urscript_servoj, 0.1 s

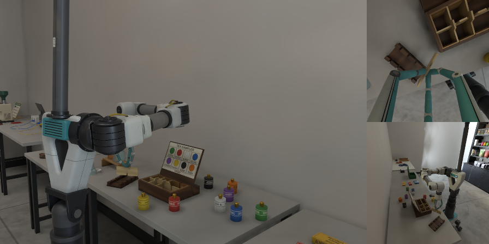R joints 99 5 -93 83 -86 88 53, 473 151 125, 1 0 -100, -91 -43 -1, 1, tips 0 -10 199, 5 4 199, -4 4 199. Torso joints 309. Base. Camera -657 -987 610, 81 56 -16, 57 -82 1
servoj([1.7263, 0.0831, -1.6281, 1.4493, -1.4938, 1.5330, 0.9233])
rq_move(253)
set_thumb([0.000, -0.010, 0.199])
set_index([0.005, 0.004, 0.199])
set_middle([-0.004, 0.004, 0.199])
set_torso([0.309])
set_base([0.000, 0.000, 0.0000])

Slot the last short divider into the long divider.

servoj([1.7422, 0.2034, -1.6196, 1.5368, -1.4919, 1.5593, 0.6989])
rq_move(252)
set_thumb([0.000, 0.002, 0.195])
set_index([-0.009, -0.004, 0.193])
set_middle([0.010, -0.005, 0.193])
